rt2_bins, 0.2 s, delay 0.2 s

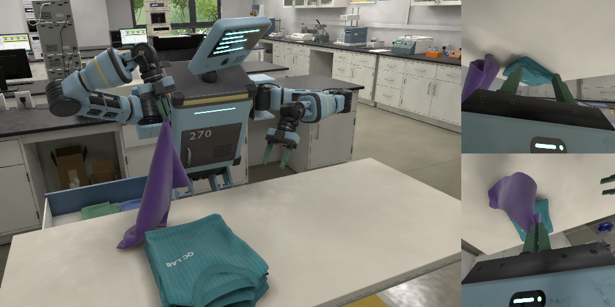R 355 -230 1190, 28 19 -94, -5 98 19, 4. L 424 125 991, 32 -53 -78, 83 56 -3, 60. Base. Camera 1494 -445 1516, -87 33 -37, 37 93 -3

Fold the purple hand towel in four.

0 131 133 155 130 106 131 249 130 125 128 115 123 107 116 128 128 128
